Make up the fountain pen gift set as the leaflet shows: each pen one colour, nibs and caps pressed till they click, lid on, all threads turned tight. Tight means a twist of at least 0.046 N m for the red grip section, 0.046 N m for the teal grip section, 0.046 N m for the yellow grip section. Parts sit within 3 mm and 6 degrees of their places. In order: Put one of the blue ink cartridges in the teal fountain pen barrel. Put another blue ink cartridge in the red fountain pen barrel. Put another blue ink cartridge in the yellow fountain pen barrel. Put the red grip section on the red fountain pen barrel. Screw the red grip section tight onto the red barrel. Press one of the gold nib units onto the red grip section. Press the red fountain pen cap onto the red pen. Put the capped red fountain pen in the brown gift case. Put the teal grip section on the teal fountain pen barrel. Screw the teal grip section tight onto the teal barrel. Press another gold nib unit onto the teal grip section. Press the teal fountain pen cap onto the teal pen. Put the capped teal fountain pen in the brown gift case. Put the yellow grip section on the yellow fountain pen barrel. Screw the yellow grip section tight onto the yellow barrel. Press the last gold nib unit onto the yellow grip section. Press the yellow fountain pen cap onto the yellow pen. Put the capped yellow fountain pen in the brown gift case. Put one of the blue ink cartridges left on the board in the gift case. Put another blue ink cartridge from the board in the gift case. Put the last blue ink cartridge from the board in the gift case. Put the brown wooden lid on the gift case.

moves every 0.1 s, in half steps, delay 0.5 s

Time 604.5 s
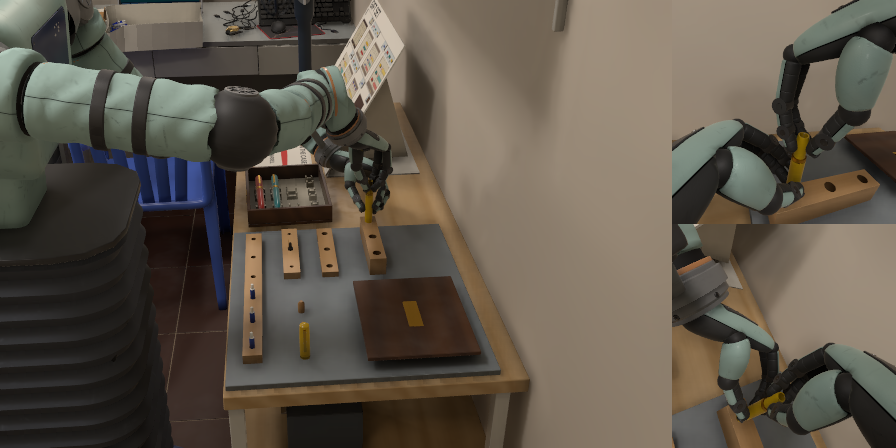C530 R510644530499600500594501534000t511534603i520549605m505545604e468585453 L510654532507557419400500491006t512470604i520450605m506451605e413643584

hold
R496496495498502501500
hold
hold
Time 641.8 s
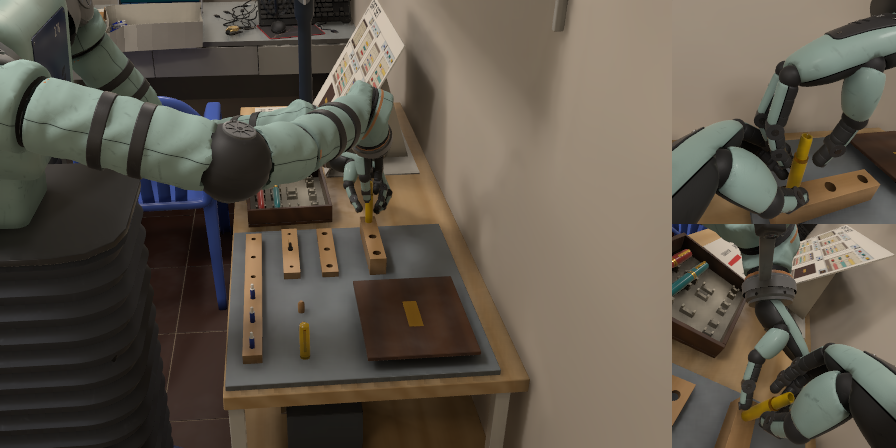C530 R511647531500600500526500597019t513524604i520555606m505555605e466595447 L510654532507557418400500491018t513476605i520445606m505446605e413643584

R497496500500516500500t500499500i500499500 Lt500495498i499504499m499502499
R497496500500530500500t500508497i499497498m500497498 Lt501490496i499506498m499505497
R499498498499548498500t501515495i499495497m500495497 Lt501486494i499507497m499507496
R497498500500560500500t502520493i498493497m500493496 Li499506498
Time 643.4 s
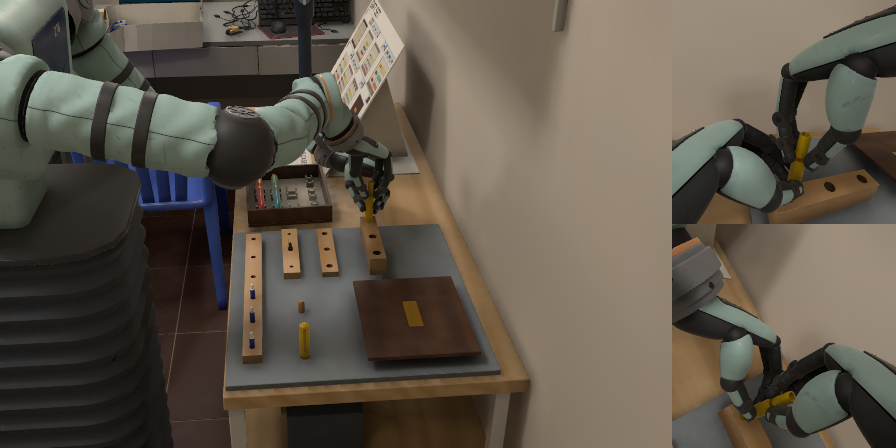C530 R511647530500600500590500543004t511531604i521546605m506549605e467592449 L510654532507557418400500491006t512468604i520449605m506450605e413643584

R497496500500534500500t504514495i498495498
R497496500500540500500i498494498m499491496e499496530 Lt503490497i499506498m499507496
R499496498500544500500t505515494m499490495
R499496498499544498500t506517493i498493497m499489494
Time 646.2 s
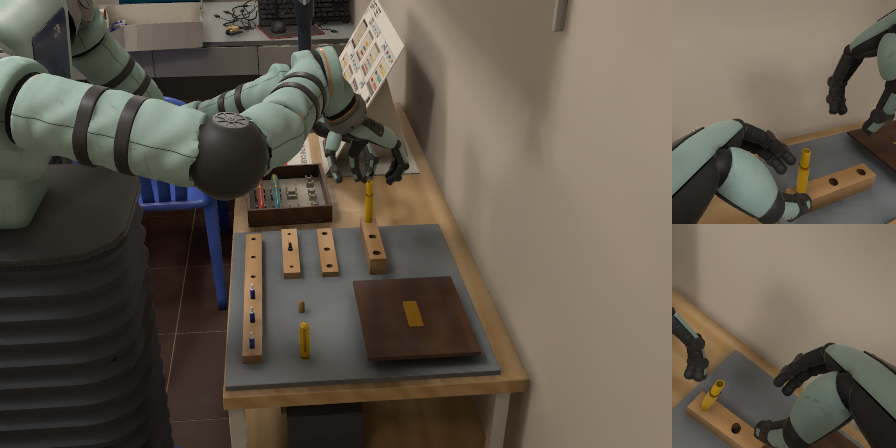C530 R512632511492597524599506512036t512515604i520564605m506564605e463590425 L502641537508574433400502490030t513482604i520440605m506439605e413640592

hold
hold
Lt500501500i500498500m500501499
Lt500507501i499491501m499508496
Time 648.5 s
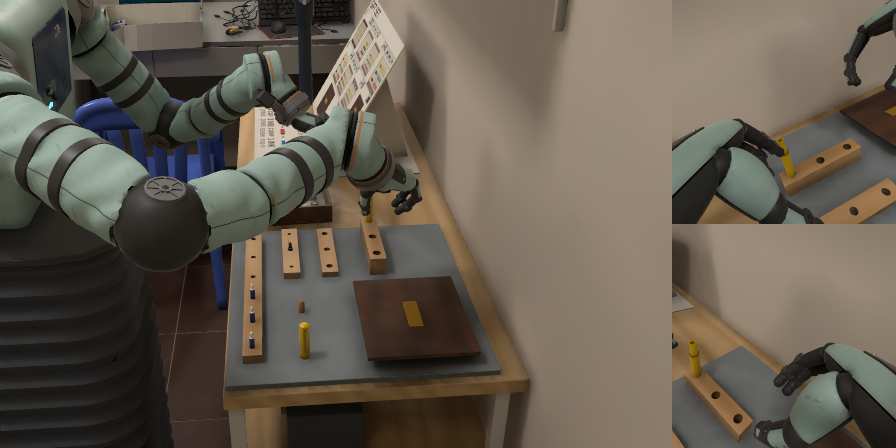C530 R514636490477586546593505537036t512515604i520564605m506564605e451597405 L491641527507592462401504490041t512497605i512423606m505464563e417641583

R499498498 L494538500501500502500t500498500i500507500
L498520501t500497500
Lt501496499i501507499m500500499
Lt500498500i500502500
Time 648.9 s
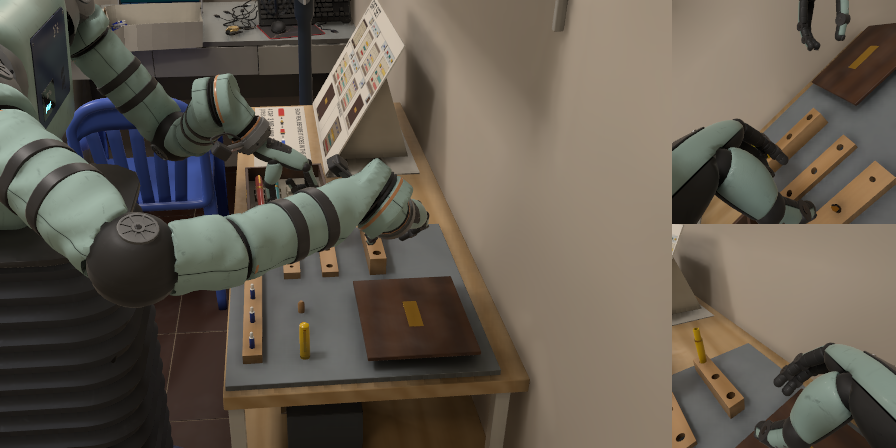C530 R515640479469578555587501549036t512515604i520564605m506564605e447603404 L479648515508600499401508490023t512485605i512435606m505464563e422639574

Li500501500
hold
Lm500500501
R498496504 L497496503
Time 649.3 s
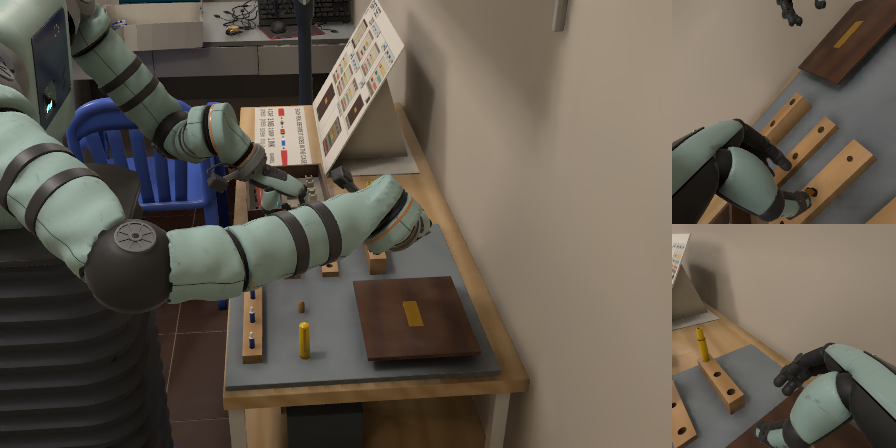C530 R515640478467576556586500550036t512515604i520564605m506564605e447603404 L478655514507600501401507491014t513480605i512442606m505464563e422639575

R497496505 L497496505
hold
L498498501
R498498501
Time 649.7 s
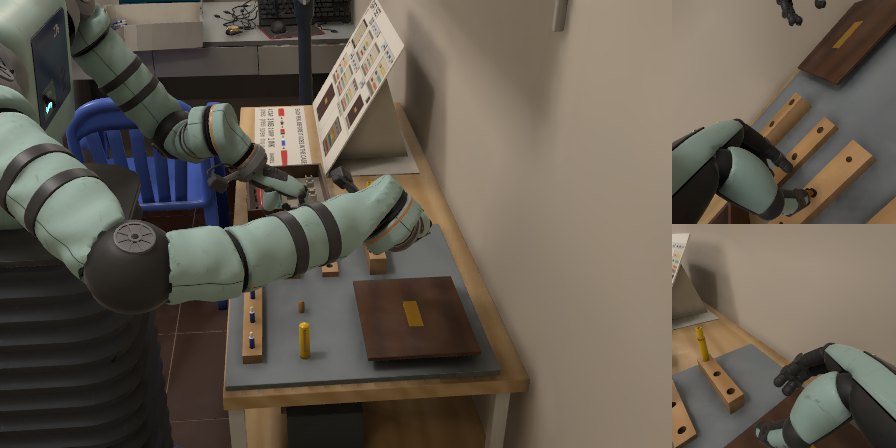C530 R515640478467576556586500550036t512515604i520564605m506564605e447603404 L478655514507600501401507491012t513478605i513443606m505464562e422639576

hold
L497500503
L497508503500496500500
L497514503
L497516503500496500500
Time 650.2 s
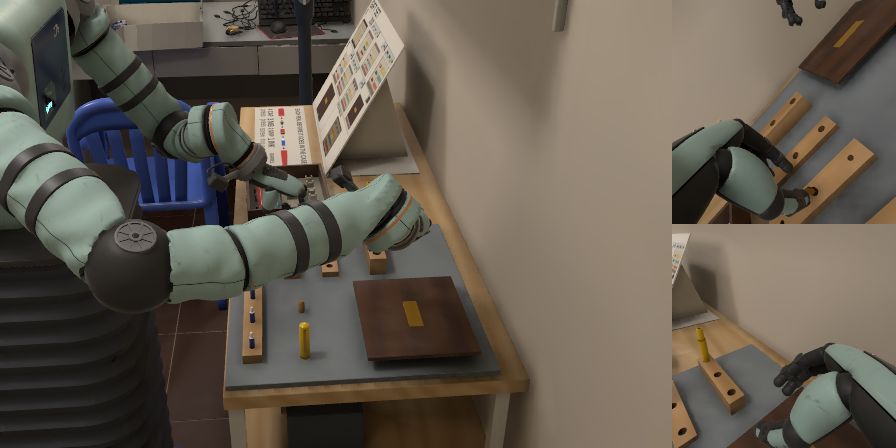C530 R515640478467576556586500550036t512515604i520564605m506564605e447603404 L478655515507600501401507491012t513478605i513443606m505464563e422639576

L497514503
L497512503
L497510503
L498508501
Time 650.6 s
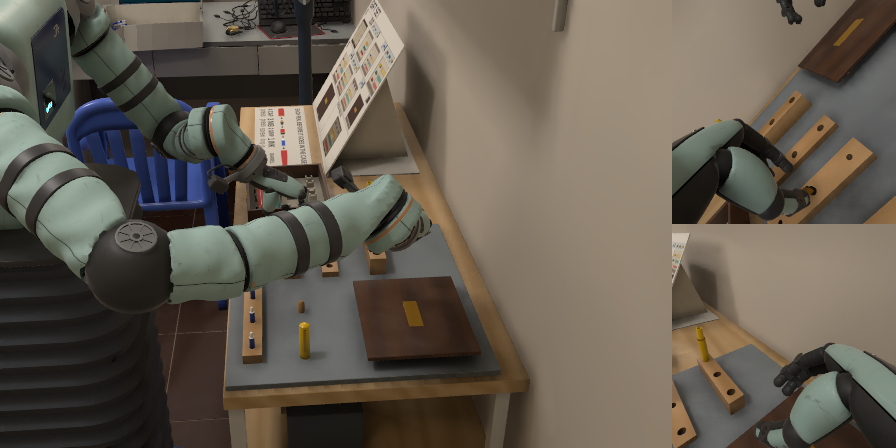C530 R515640478467576556586500550036t512515604i520564605m506564605e447603404 L478657515507600501401507489012t513478605i513443606m505464563e421640576

L498504501
hold
hold
Lt500496500i500504500
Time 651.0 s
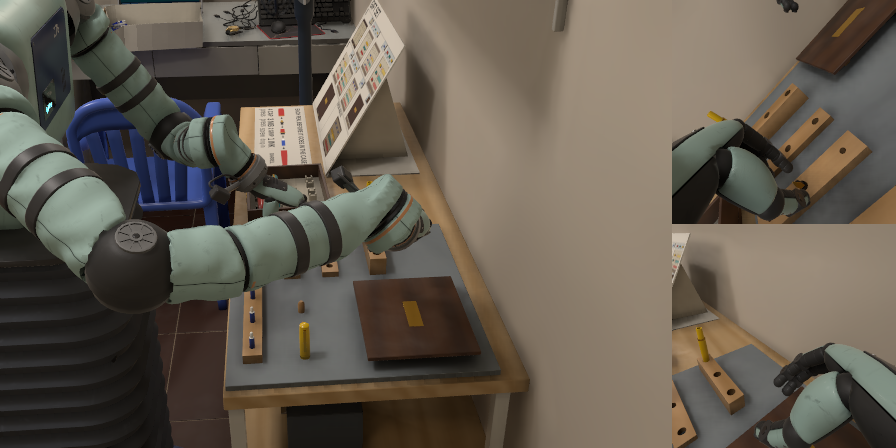C530 R515640478467576556586500550036t512515604i520564605m506564605e447603404 L478661515507600501401507488012t513478605i513443606m505464563e420640577

Lt500494500i500506500
Lt500494500i500507500
Lt500494500i501507500
Lt500495500
Lt500496499i501505499m500500499
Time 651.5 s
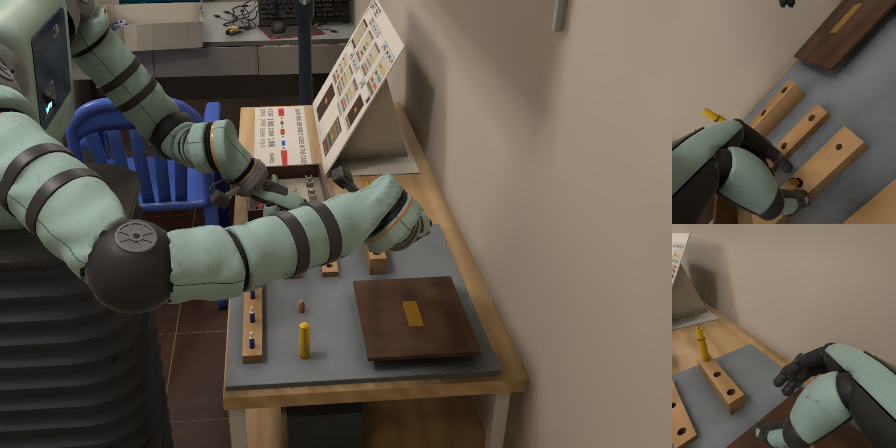C530 R515640478467576556586500550036t512515604i520564605m506564605e447603404 L478662515507600501401507488012t513478605i513444606m505464563e420640577

Lt500498500i500501500m500499500
Lt500498500
hold
Li500501499
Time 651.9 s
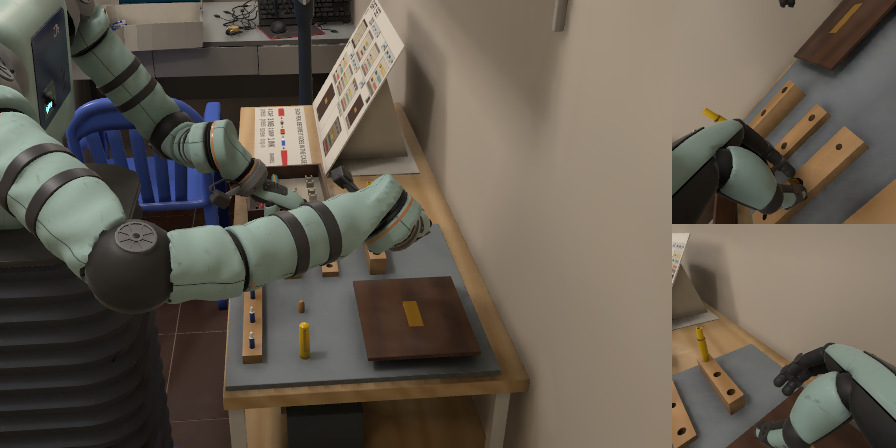C530 R515640478467576556586500550036t512515604i520564605m506564605e447603404 L478662515507600501401507488001t513471605i513451606m505464563e420640577

Lm500501500
Lt500498499
hold
Li500501500
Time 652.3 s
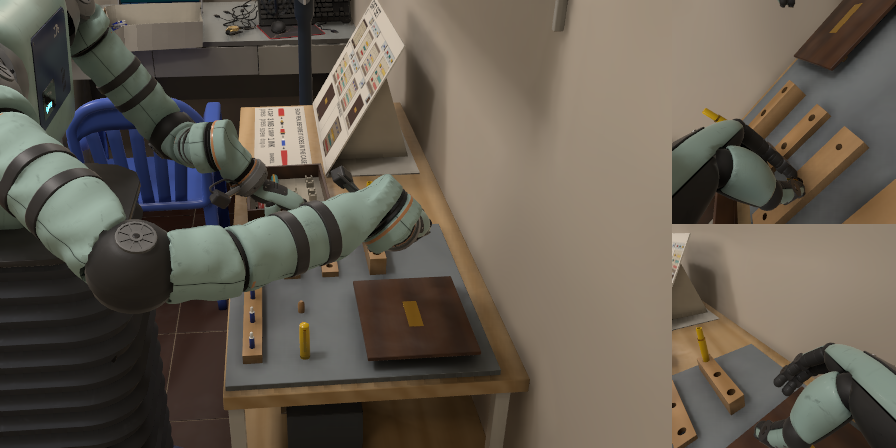C530 R515640478467576556586500550036t512515604i520564605m506564605e447603404 L478662515507600501401507488000t513469605i513452606m505463563e420640577

hold
hold
hold
Li500502499
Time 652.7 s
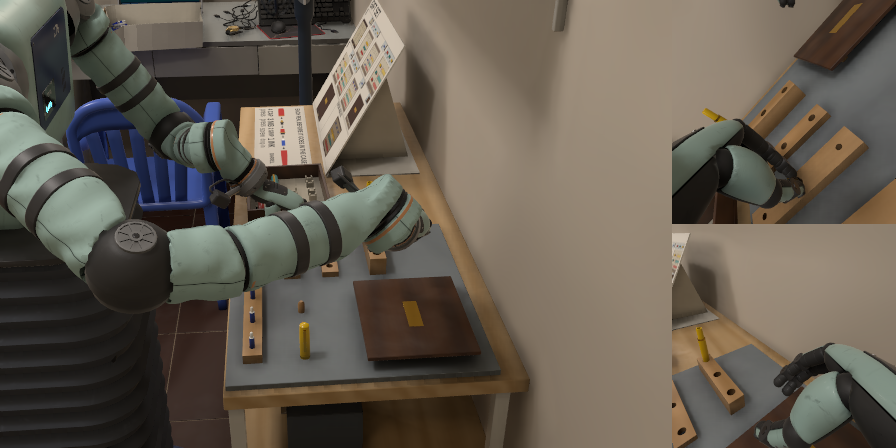C530 R515640478467576556586500550036t512515604i520564605m506564605e447603404 L478662515507600501401507488000t513469605i513453605m505464563e420640577

hold
hold
Li500502500
Lt500498499
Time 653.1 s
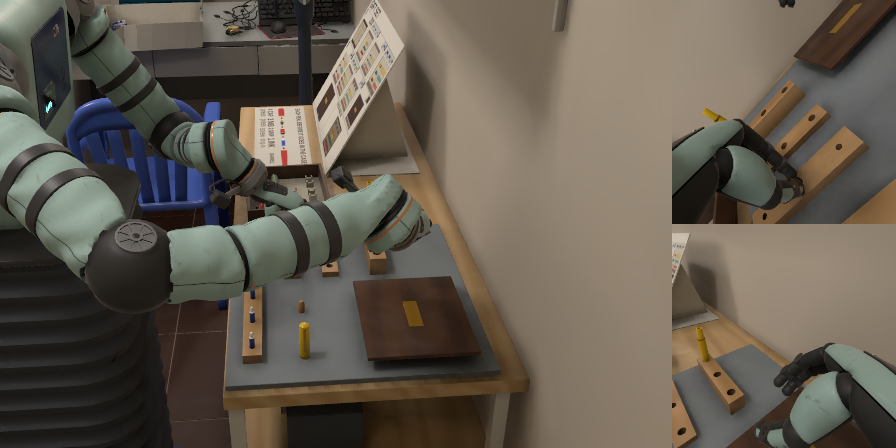C530 R515640478467576556586500550036t512515604i520564605m506564605e447603404 L478662515507600501401507488000t513468604i513453606m505464563e420640577

hold
hold
hold
Lt500497500
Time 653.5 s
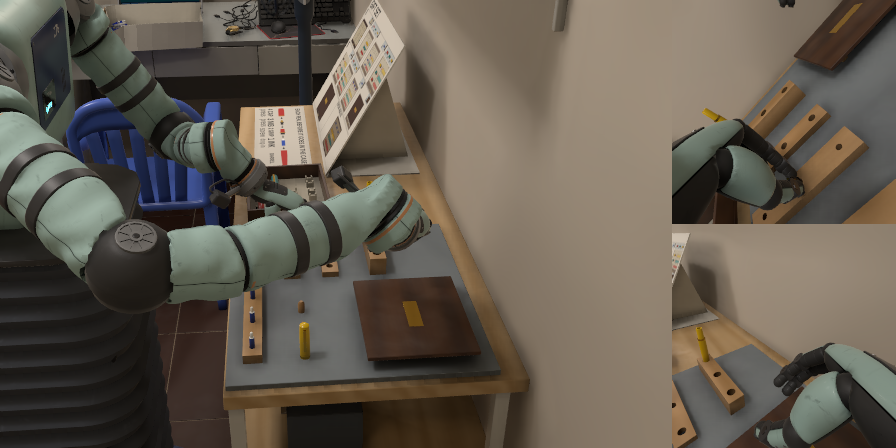C530 R515640478467576556586500550036t512515604i520564605m506564605e447603404 L478662515507600501401507488000t513469605i513453605m505464563e420640577

hold
hold
hold
Li500502499
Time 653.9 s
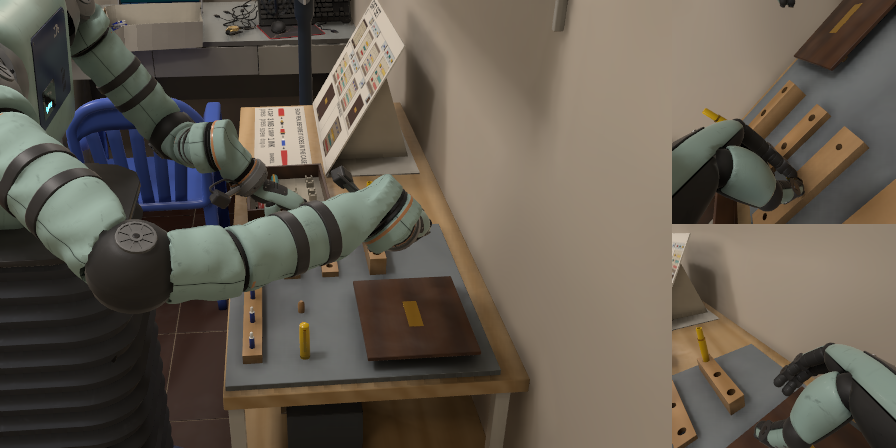C530 R516640478467576556586500550036t512515604i520564605m506564605e447603404 L478662515507600501401507488000t513468604i513453606m505464563e420640577

hold
hold
Rt500501500m499500500 L498472501e507496496
Rt501506500i500498500m499498500 L501444504500502500500e512494490
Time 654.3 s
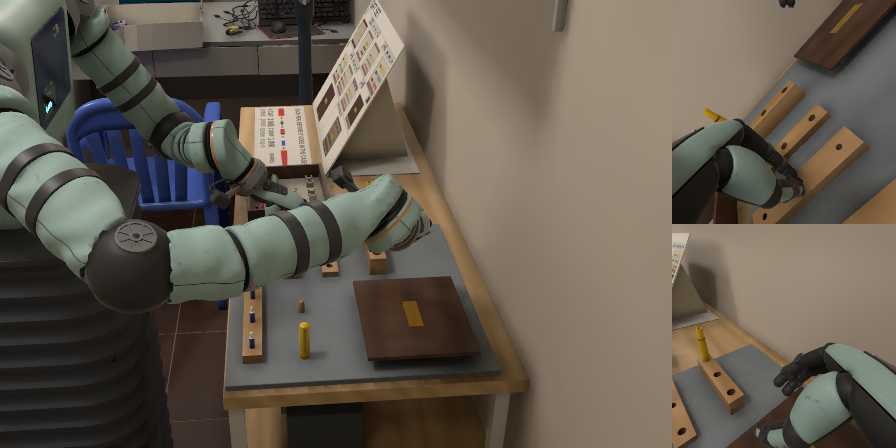C530 R515640478467576556586500550036t512515604i520564605m506564605e447603404 L478662515507600501401507488000t513468605i513453606m505464563e420640577

Rt500502500 L518426511500518500500e529478509
R497496505t500503500m500499500 L539418521500536500500t500498499
R495496525507508502500t501510498i500495499m500495499 L561422535501556502500
R492496549514516504500t500501500i500500501m500500501 L578430541501570502500
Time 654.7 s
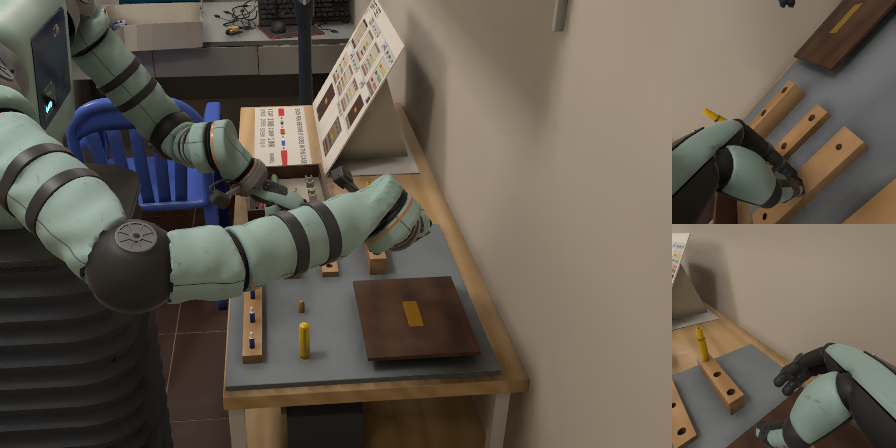C530 R515640478467576556586500550036t512515604i520564605m506564605e447603404 L478660515507600501401507488000t513468605i513453605m505464563e421640576

R487494574519524507500t500507499i500497500m500497500 L580436544500572500500
R484494592525532508500t499495501i500501501m500501501 L575444541497568500500
R482494605529538509500 L564468535497560500500
R480496612532538510500i500501500e508540546 L553492531499548498500
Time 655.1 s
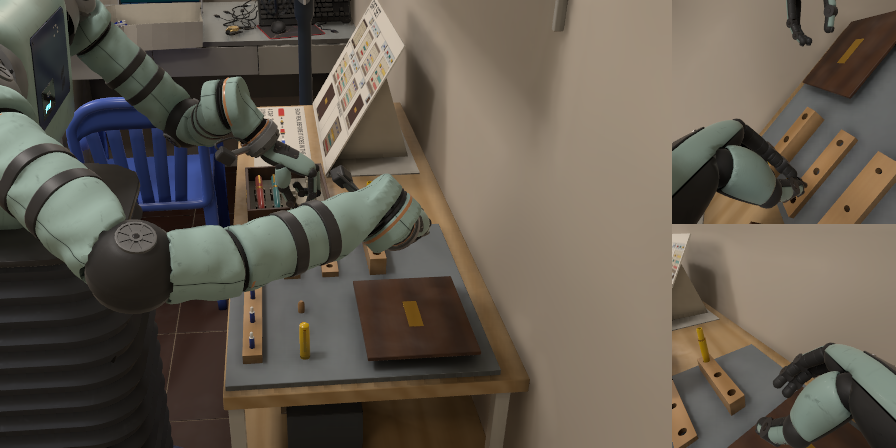C530 R515640481468575558588500548029t513520604i520561605m505562605e447604405 L487643519506600500401506514000t512468605i513453605m505464563e430631584

R480504609529530507500e495572565 L541502523499536498500
R484516598520522504500e482588581 L530506516499526498500
R488528579510514502500 L515504508499514498500
R491532560506506500500 L503500503500504500500t501497499
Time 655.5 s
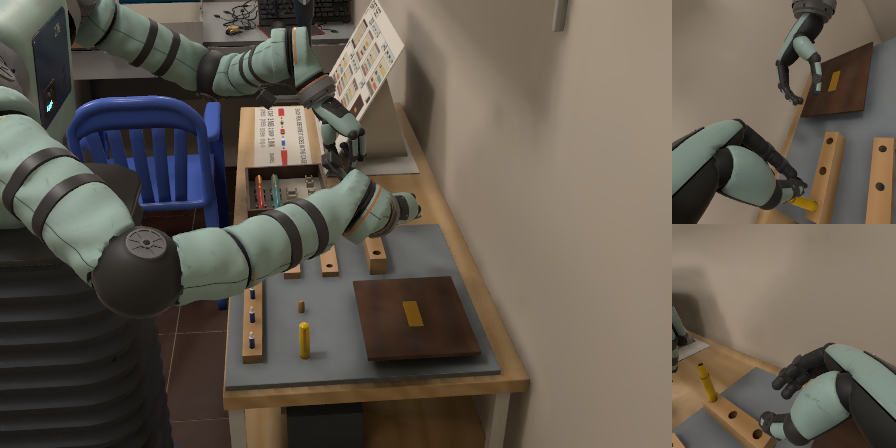C530 R514639500480561576596499526027t513521604i520560606m505560605e448608408 L504633527505600498421505561000t512468604i513453605m505464563e439615596

R492530546
R493524532
R496512517 Li500503499
L497496500
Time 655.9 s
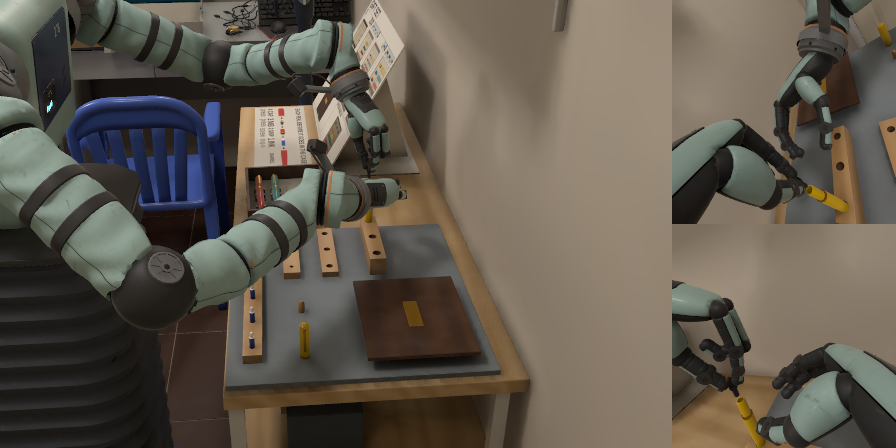C530 R511643522491548587599500510030t512518604i520561605m505561605e446623423 L511634531505600496436506576000t512468604i513453605m505464563e441613595

Lt500498499
hold
hold
hold
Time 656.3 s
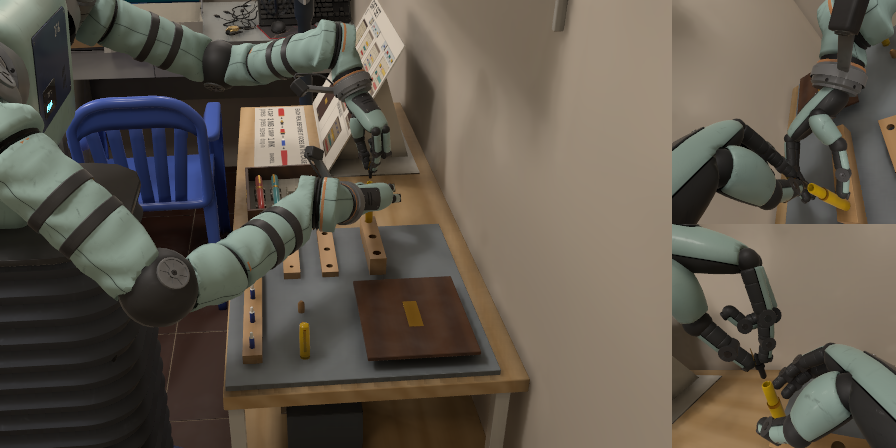C530 R511648530491547588600500509030t512518604i520561605m505561605e445628431 L511634531504600496436506576000t513468604i513453605m505464563e441613595

R497496497 L497498500t500498500
L497498497t500499500
Lt501495499i501505499m500500499
R499498498 Lt501491497i501508497m500500497
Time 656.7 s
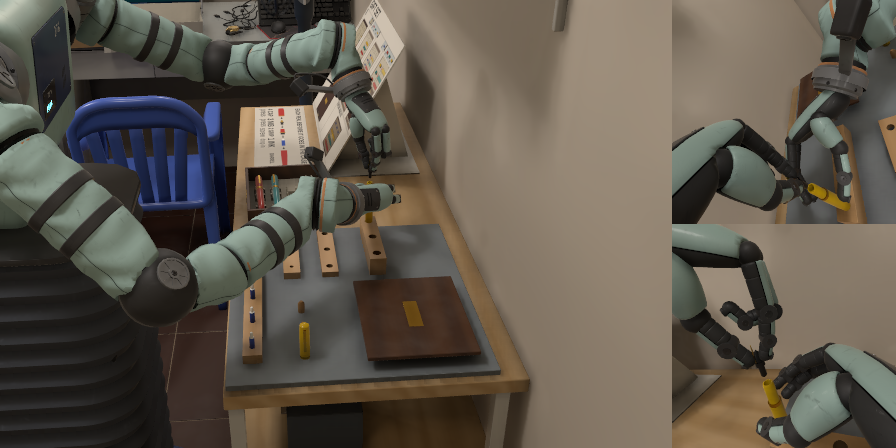C530 R511648530492547588600500509030t512518604i520561605m505561605e445628431 L511634531504600496436506576000t513468604i514453605m505464563e441613595

Lt501490496i502509496
R497496500 Lt501492497i502508497m500500497
Rt500505500i500495500m500495500 L497500500501500502500t501495498i501505498m500500497
R497496500503502500500 L498502501502500506500t501491497i501509497
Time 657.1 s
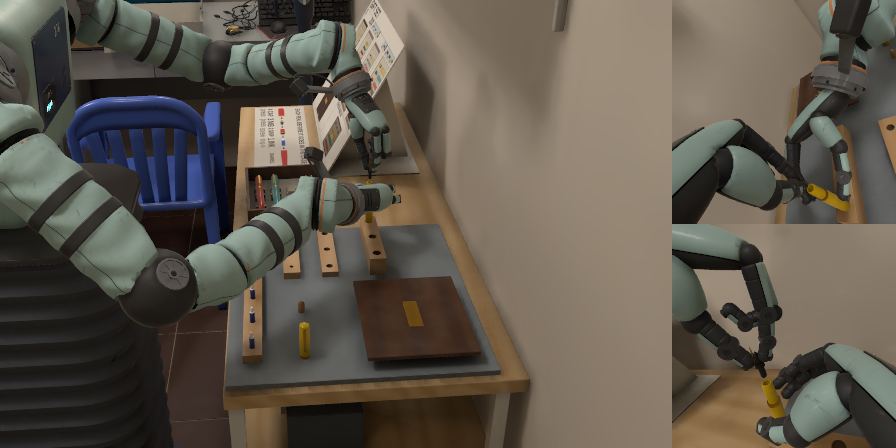C530 R511648529492547588600500509030t512518604i520561605m505561605e445628431 L511634530504600496436506576000t513469604i514454605m505464562e441613595

R499496498504502499500t500505500i500495500m500495500 L498504501502500506500t502486495i502514494m500500497
Rt500504500i500495500m500495500 L499506498
R497498500t500504500i500495500m500495500 L499508498m500500497
Rt500504500i500495500m500495500 L496508498503500497500t501488496i500512495
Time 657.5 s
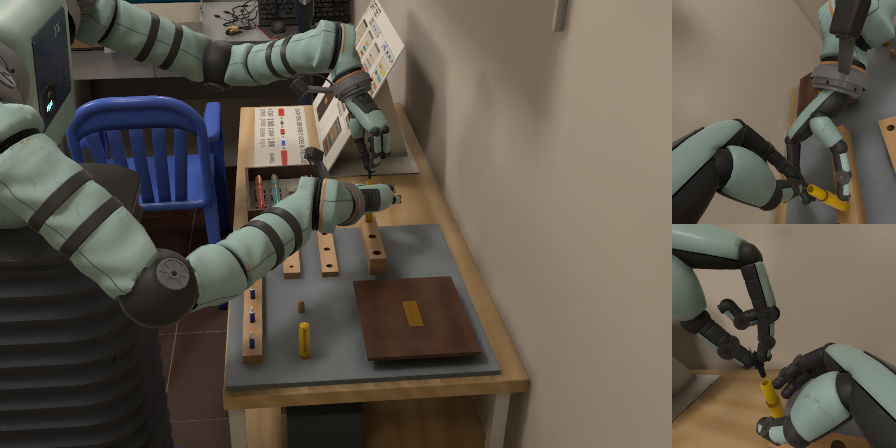C530 R511648529492547588600500509029t512519604i520560605m505560605e445628431 L511635530504600496436505576000t513467604i514454605m505464559e441613595

R497496500t500504500i500495500m500494500 L494508500t502490497i499511496m500500498
Rt500499500i500495500m500494500 L496508501502500499500t503491497i499510496m500499498
Ri500495500m500494500 Lt504492498i501509497
Ri500494500m500499500 Lt504495498i501507497
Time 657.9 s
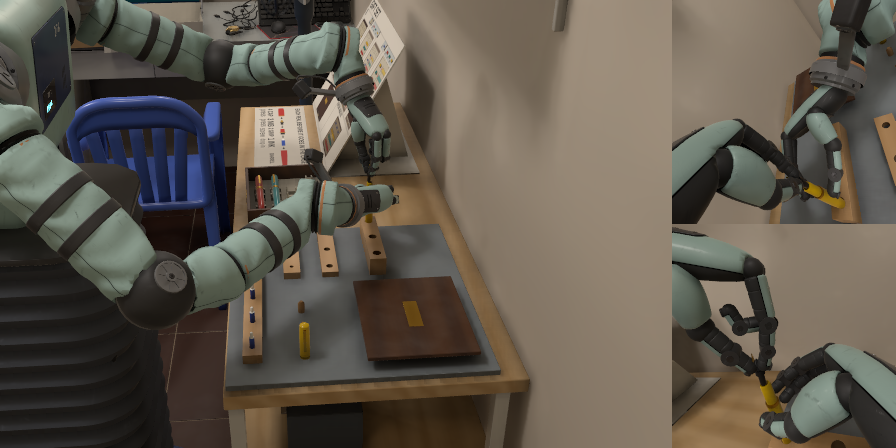C530 R511648529493545589600500508016t513525604i520553605m505553606e444628431 L511637530501600497436503577000t513466604i516455605m505464556e442612594

Rt500502500i500496500m500498499 L498502501t503496499i501505499
Rt501508498i499497498m500495497 Lt502497499i500503499m500500502
Rt502514496i498495497m500492496 Lt502497499m500500503
Rt502518494i498492496m499491495 Li500502499m500500504
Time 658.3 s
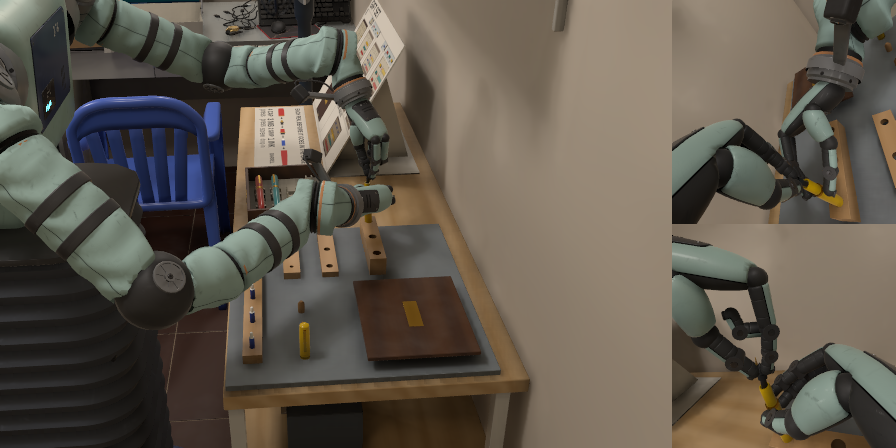C530 R511648529493545589600500508011t512525605i520548606m505548606e444628431 L510638530502600499436502577000t512467604i514454605m505463553e441613594

Rt502516495m499491496 Lt501498499
L496504498502500496500m500501503
L489508496503500492500t502494499i501506498m500500501
L489510496503500492500t502490497i502510496m500500499
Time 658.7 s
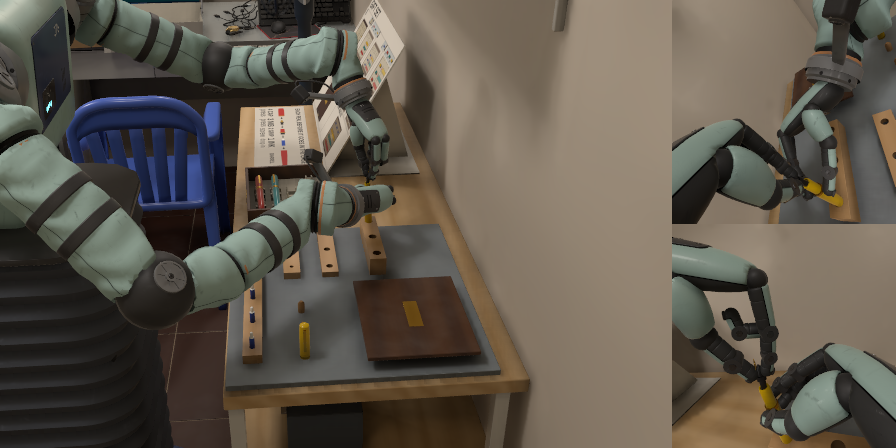C530 R511648529493545589600500508008t512526604i520546605m506547606e444628431 L511638530502600499436502577000t512468604i514454605m505463554e441613594

L494506500t502486495i502514494m500500497
L496510501t502488495i502513495
L498514501t502490496i502511496m500500498
L498516501t502493498i501508498m500500498
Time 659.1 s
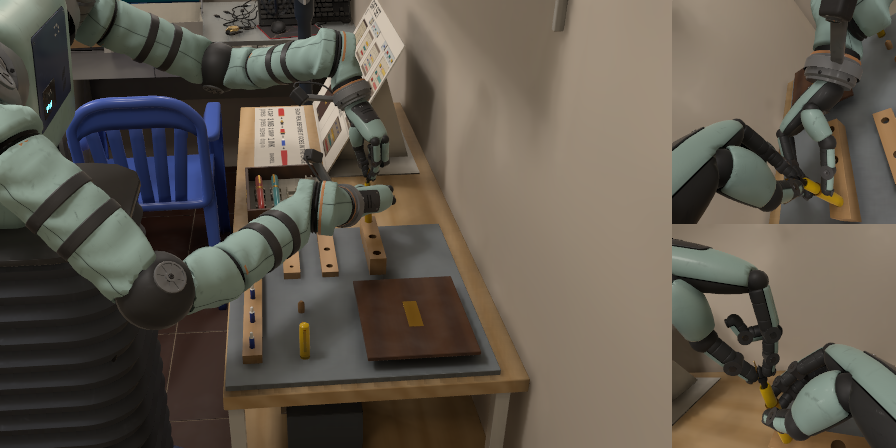C530 R511648529493545589600500508007t512527604i520546605m505547605e444628431 L510639530505600500436503577000t513468604i514454605m505463558e440614595

L498518501t502495499i501506498m500499499
L498518501t501495499i501507498m500500501
Lt501497499i501505498m500500501
Lt501499500i500502499m500501503
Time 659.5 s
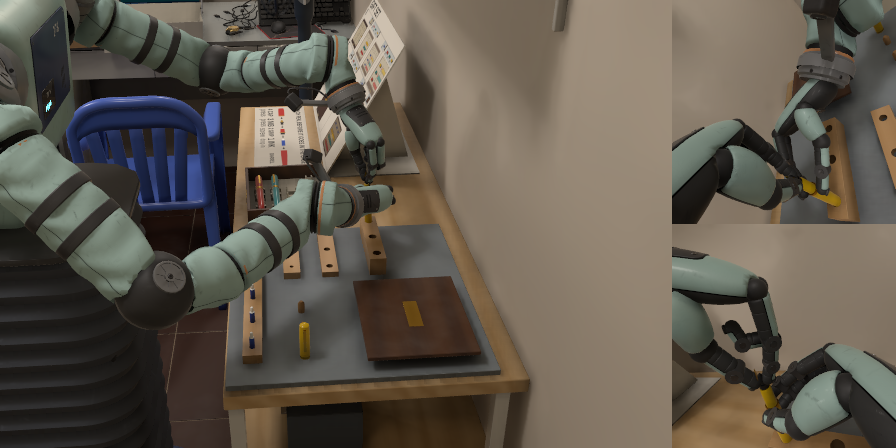C530 R511648529493546589600499508006t511527604i520546605m505547605e444628431 L510639530508600500436505577000t513467604i514454605m505463555e439615595

Rt504517494 Lm500500503
Lt502496499i500504499m500500504
Rt502509498i499497499m500496499 Lt501498499i500502499m500500501
R497496500t499500500i500499500m500499500 L497498500t500499500i500501500m500500498
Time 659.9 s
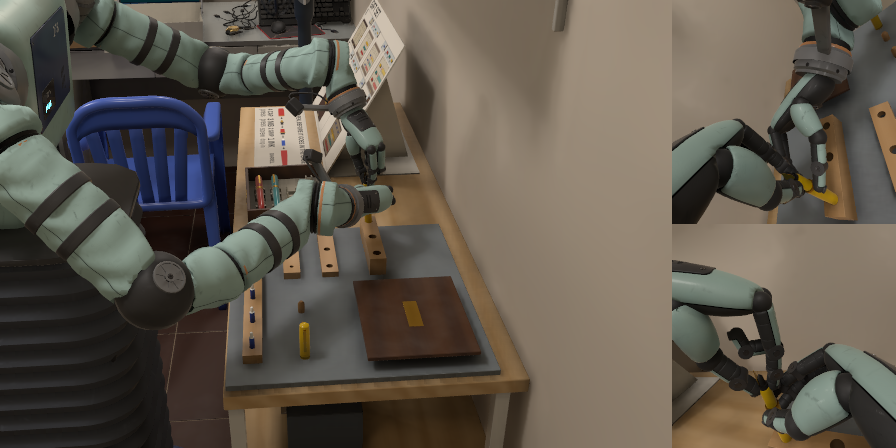C530 R511648529493546589600500508006t511527604i520545605m505546605e444628431 L510641530507600501436504577000t511469604i513453606m506463555e439616594

Rt500499500i500501500m500501500 L497494500t500501500i500499500m500500498
R499496498t500499500i500502500m500502500 L497492500t500501500i500498500m500500498
R499494498t500499500i500503500 L497490500t501502500i500498500
Rt500498500i500503500m500503500 L497490500t501503500i500497500
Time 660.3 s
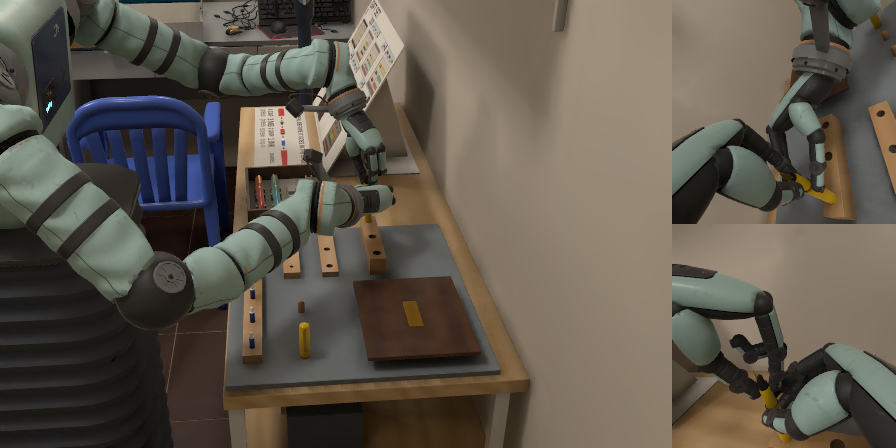C530 R511648529493546589600500508007t512527604i520545605m505546605e444628431 L510642530507600501436504577000t511469604i513452606m506463559e439616594

R498488489t501492500i500510500m500510500 L497490500t501508500i499492500m500500502
R499478472t501488500i500515500m500515500 L497490500t501510500i500489500
R498468452496498498500t501487500i500517500m500517500 L497478500
R492464433489494496500t501492500 L497458503i500495500m500500502
